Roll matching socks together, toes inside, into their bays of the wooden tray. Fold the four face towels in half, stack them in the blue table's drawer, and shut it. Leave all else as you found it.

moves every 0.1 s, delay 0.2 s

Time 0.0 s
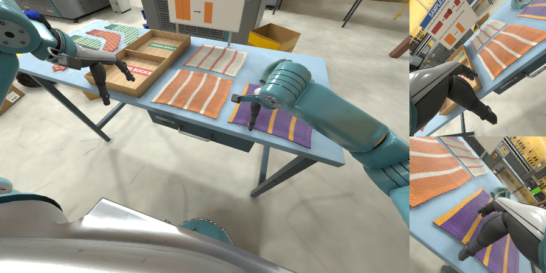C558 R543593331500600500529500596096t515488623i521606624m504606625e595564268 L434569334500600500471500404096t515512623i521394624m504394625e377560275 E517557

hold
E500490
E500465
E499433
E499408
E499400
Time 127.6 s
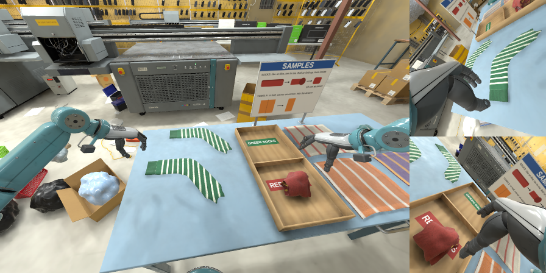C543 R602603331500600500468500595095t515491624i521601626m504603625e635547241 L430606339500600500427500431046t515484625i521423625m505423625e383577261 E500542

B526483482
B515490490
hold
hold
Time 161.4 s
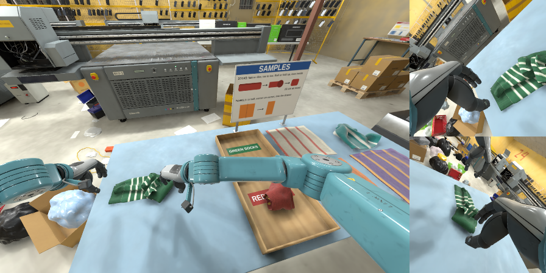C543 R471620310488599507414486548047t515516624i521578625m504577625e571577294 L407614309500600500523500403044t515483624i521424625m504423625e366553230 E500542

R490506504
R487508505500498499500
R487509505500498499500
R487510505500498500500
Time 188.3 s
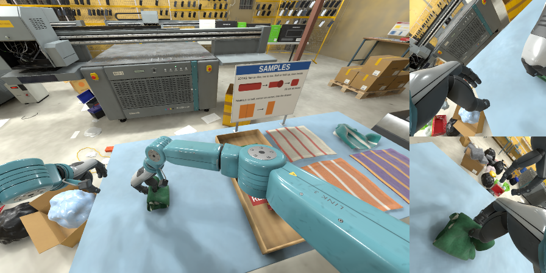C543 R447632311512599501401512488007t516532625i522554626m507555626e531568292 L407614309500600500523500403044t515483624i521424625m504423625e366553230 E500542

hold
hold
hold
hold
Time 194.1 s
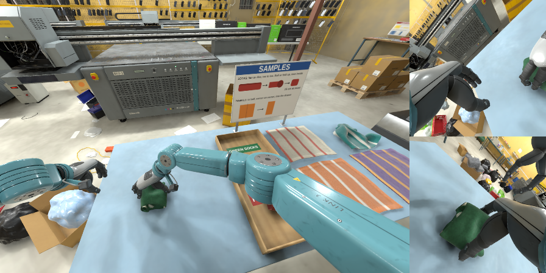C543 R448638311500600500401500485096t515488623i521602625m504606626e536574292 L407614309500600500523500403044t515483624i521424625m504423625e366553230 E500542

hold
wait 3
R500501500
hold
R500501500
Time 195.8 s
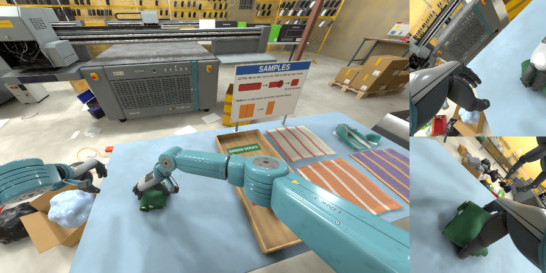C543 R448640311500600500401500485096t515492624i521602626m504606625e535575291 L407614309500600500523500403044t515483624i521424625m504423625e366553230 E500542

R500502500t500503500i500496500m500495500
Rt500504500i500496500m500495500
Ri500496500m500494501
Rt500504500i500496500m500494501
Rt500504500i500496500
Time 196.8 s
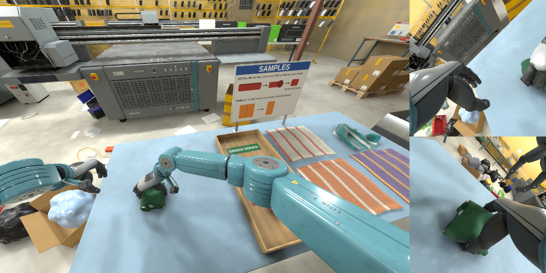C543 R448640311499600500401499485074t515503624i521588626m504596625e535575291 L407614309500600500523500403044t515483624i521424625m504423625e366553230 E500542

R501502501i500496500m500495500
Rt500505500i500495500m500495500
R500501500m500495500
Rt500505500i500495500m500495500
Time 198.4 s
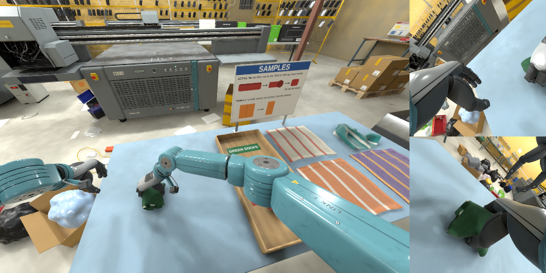C543 R448640311500600500401500485043t515516624i521574626m504574625e535575291 L407614309500600500523500403044t515483624i521424625m504423625e366553230 E500542

R501502500t500505500i500493500m500495500
Rt500505500i500493499m500495500
Rt500505500i500492499m500495500
R501501500t500505500i500492499m500495500
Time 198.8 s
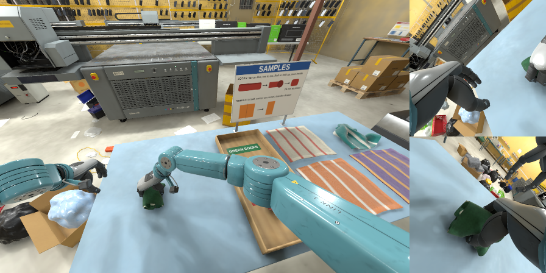C543 R448640311499600500401499485034t515520625i521569626m504569625e535575291 L407614309500600500523500403044t515483624i521424625m504423625e366553230 E500542

Rt500506500m500495500
Rt500506500i500495500m500495500
R500502500t500507500i500495500m500495500
Rt500508500i500495500m500494500
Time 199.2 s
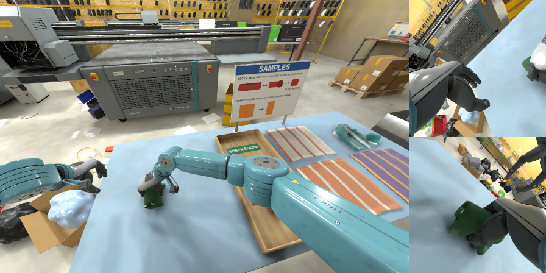C543 R448640311500600500401500485025t515523625i521562625m504563626e535575291 L407614309500600500523500403044t515483624i521424625m504423625e366553230 E500542

R499501500t500509499i500494499m500494499
Rt500510499i500493499m500494499
Rt500505499i500493499m500493499
Ri500495500
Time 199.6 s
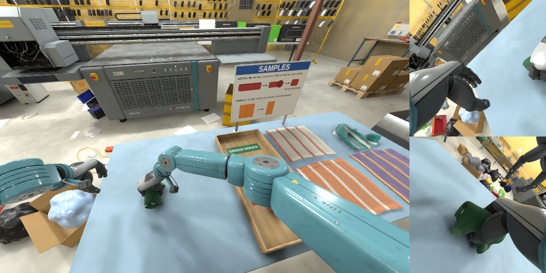C543 R448640311500600500401500485018t515526625i521558626m504558626e535575291 L407614309500600500523500403044t515483624i521424625m504423625e366553230 E500542

Ri500499499m500493499
Rm501493499
Rm501493499
Rt501509498i499495499m501498498
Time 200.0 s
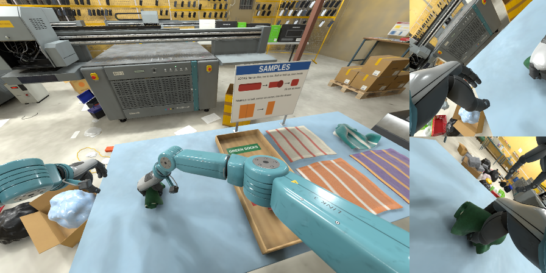C543 R448640311500600500401500485015t515525625i522556626m503554626e535575291 L407614309500600500523500403044t515483624i521424625m504423625e366553230 E500542

R501502500t501513497i499492498m500497497
Rt501516496i499490497m500496497
hold
hold
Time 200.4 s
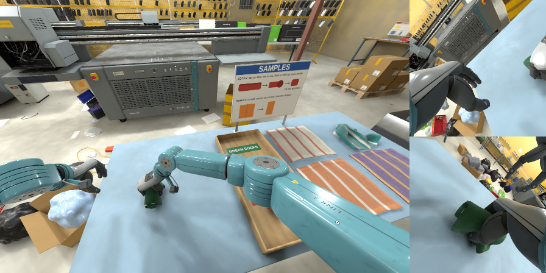C543 R448640311500600500401500485013t515527625i521555626m504554626e535575291 L407614309500600500523500403044t515483624i521424625m504423625e366553230 E500542

Rt501514497
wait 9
R500502500
hold
R500501500
hold
hold
hold
hold
R500502500
hold
hold
R500501500
hold
hold
hold
hold
R500502500
hold
hold
R500501500
hold
hold
hold
hold
hold
hold
R500496500
R500489500
R501481500i499492497
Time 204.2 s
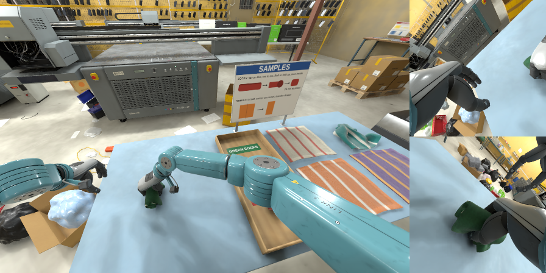C543 R448640311500600500401500485011t515528625i521554625m504554626e535575291 L407614309500600500523500403044t515483624i521424625m504423625e366553230 E500542

R502476501
R502474501
R504474502
R507476502500501500500
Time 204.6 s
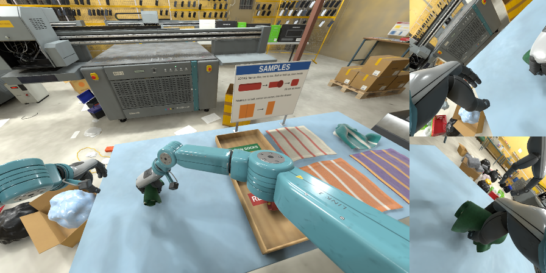C543 R449632311500600500401500485011t515528625i521554625m504554626e538571294 L407614309500600500523500403044t515483624i521424625m504423625e366553230 E500542

R510478503500503500500
R514479505500504500500
R516481506499504500500e519487508
R517483507499504500500
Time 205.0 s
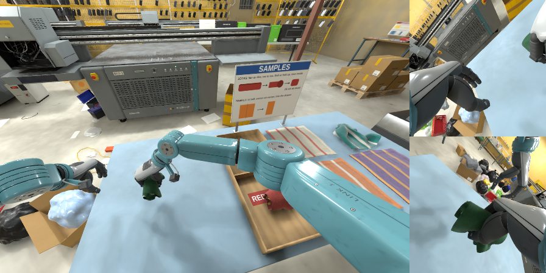C543 R452622312500600500401500488011t515528625i521554625m504554626e545566297 L407614309500600500523500403044t515483624i521424625m504423625e366553230 E500542

R518485508500504500500
R518487507500505500500
R517489507500505500500
R513492505500503500500
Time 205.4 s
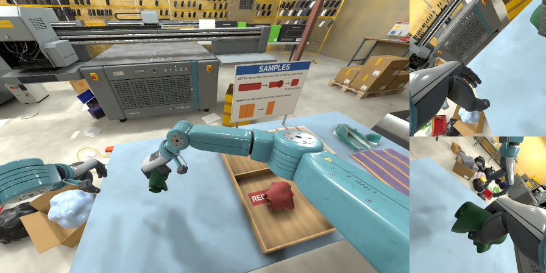C543 R459615315500600500400500493011t514528625i521554625m504554626e551562300 L407614309500600500523500403044t515483624i521424625m504423625e366553230 E500542

R509495503500502500500
hold
R501499501
hold
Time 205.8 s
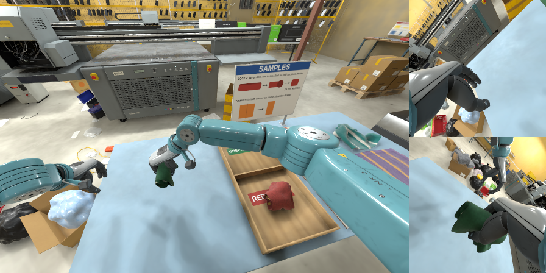C543 R465611318500600500400500499011t514528625i521554625m504554626e558560301 L407614309500600500523500403044t515483624i521424625m504423625e366553230 E500542

hold
hold
hold
R510499504500503500500
R521497509500506500500
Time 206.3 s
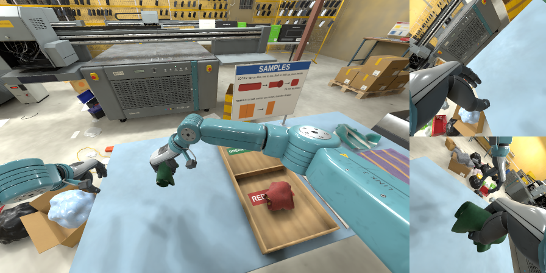C543 R465611318500600500400500499011t514528625i521554625m504554626e558560301 L407614309500600500523500403044t515483624i521424625m504423625e366553230 E500542

R532495515499508500500
R538495518499510500500e534493499
R541496520500511499500
R542497520500512499500
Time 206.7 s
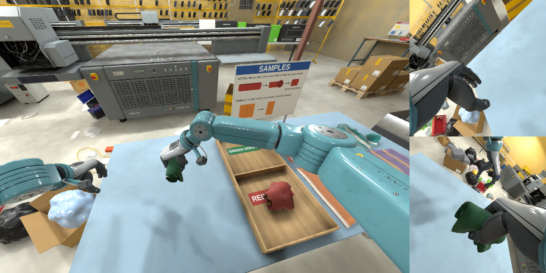C543 R477609323500600500401500510011t514528625i521554625m504554626e569559301 L407614309500600500523500403044t515483624i521424625m504423625e366553230 E500542

R542498520500512500500
R541499520500512500500
R541499520500513500500
R541499520500513500500e528495490
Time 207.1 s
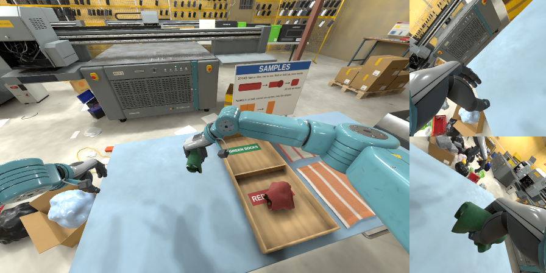C543 R493608331500600500403500525011t513528625i521554625m504554626e581557299 L407614309500600500523500403044t515483624i521424625m504423625e366553230 E500542

R542500520500513499500e526494490
R542501521500513499500e523496489
R541502521500514500500e521498489
R540502521500515500500
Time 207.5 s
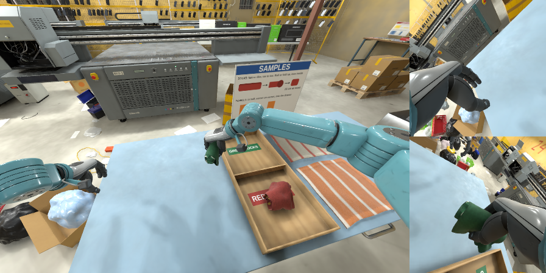C543 R511608340500600500410500544011t513528625i521553625m504554626e593556294 L407614309500600500523500403044t515483624i521424625m504423625e365553230 E500542

R541504521500515500500
R541505522500515500500
R540506521500515499500
R540508521500515499500
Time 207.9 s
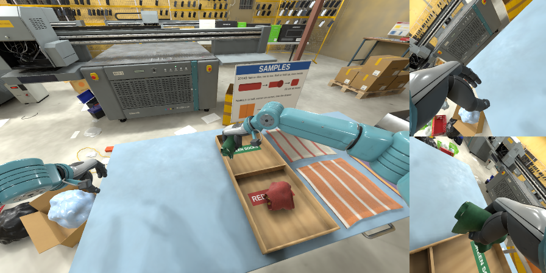C543 R529610349500600500422500562011t512528625i521553625m504554626e602556289 L407614309500600500523500403044t515483624i521424625m504423625e366553230 E500542

R539511521500515500500
R538515520500515500500e507502494
R532524516501513500500
R524533512501510499500
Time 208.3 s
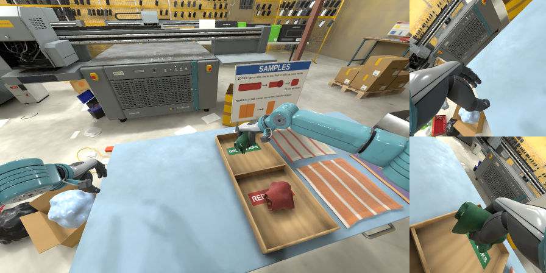C543 R548615360500600499440501580010t512528625i521553625m504554626e607557285 L407614309500600500523500403044t515483624i521424625m504423625e365553230 E500542

R514539507500506499500
R506537503500503500500
R502529501
R501519500
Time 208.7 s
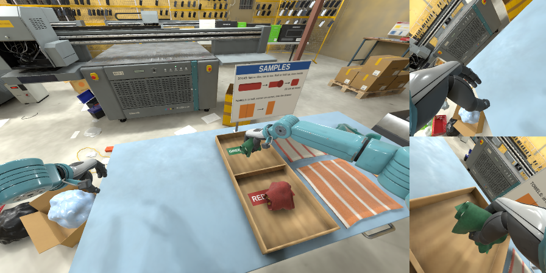C543 R555630363500600499448501585010t512528625i521553625m504554626e605563285 L407614309500600500523500403044t515483624i521424625m504423625e365553230 E500542

R499509500
R499503500
hold
R500500500
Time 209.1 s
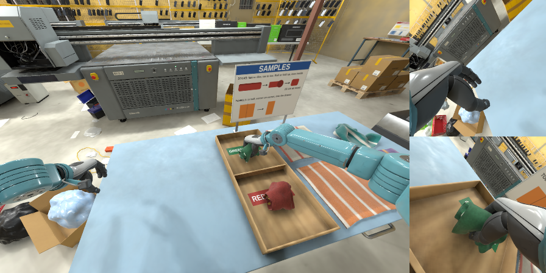C543 R555635363500600500448501585010t512528625i521553625m504554626e604566285 L407614309500600500523500403044t515483624i521424625m504423625e365553230 E500542

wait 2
R500501500
R500502500
R500504500
R500505500
R500505500
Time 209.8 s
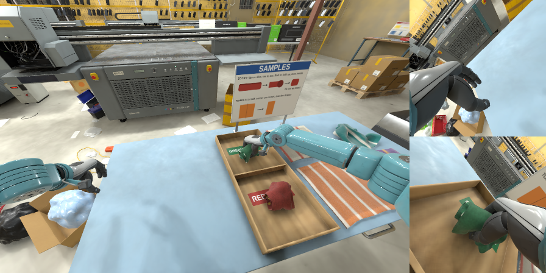C543 R555636363500600500448500585010t512528625i521553625m504554626e604567285 L407614309500600500523500403044t515483624i521424625m504423625e366553230 E500542

R500505501
R500505501
R500505500
R499504500
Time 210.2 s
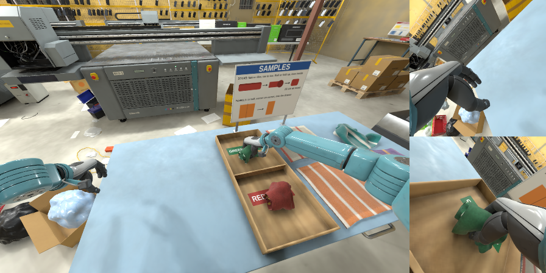C543 R555638364500600500448501585010t512528625i521553625m504554626e603568285 L407614309500600500523500403044t515483624i521424625m504423625e366553230 E500542

R500500500
hold
R500500500
hold
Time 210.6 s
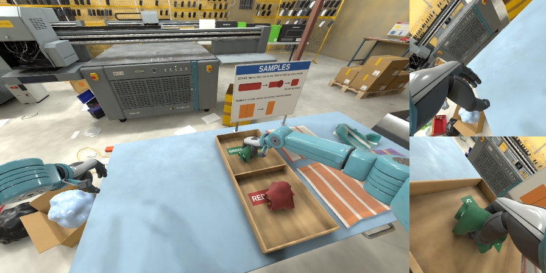C543 R555638364500600500448501585010t512528625i521553625m504554626e603568285 L407614309500600500523500403044t515483624i521424625m504423625e366553230 E500542

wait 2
R499500500i500493498
R499499501t503503500i501504502m500505501
Rt503482503i501528504m500525503
R499499502t503469501i500543501m500544500
Rt502464498i501539499m500539499
R499501502t501475496i499529495m501530496
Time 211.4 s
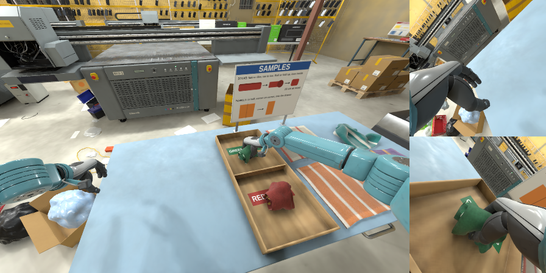C543 R555638364500600500448500585032t514520627i522568629m504567628e603568285 L407614309500600500523500403044t515483624i521424625m504423625e366553230 E500542

R499501502t500489497i499512497m501515496
R499500501t500497499i499505498m500505498
R499500501
R499500502m500498501
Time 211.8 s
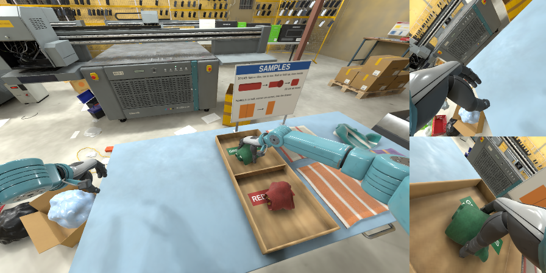C543 R554638365500600500448500586096t515491624i521603625m505604625e602568286 L407614309500600500523500403044t515483624i521424625m504423625e366553230 E500542

R499500502
R499500502m500499501
hold
R499500501
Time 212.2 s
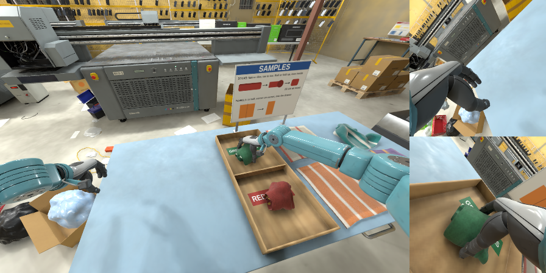C543 R554638365500600500448500586096t515491624i521602625m504603625e601568286 L407614309500600500523500403044t515483624i521424625m504423625e366553230 E500542

R499500502
R499500502
R499500502
hold
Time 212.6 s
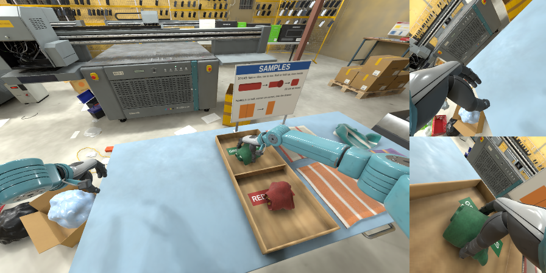C543 R553638366500600500448500586096t515491624i521602625m504603625e600568287 L407614309500600500523500403044t515483624i521424625m504423625e366553230 E500542

R499500501
R499500502
hold
hold
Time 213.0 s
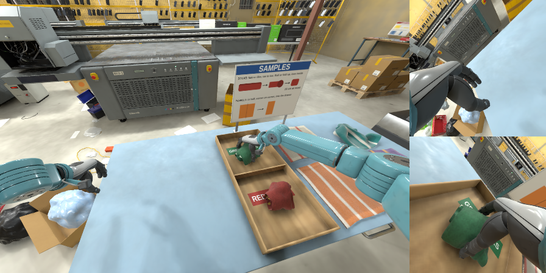C543 R553638367500600500448500585096t515491624i521602625m504603625e599568287 L407614309500600500523500403044t515483624i521424625m504423625e365553230 E500542

hold
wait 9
R500494500
R500486500
R500479500501499501500
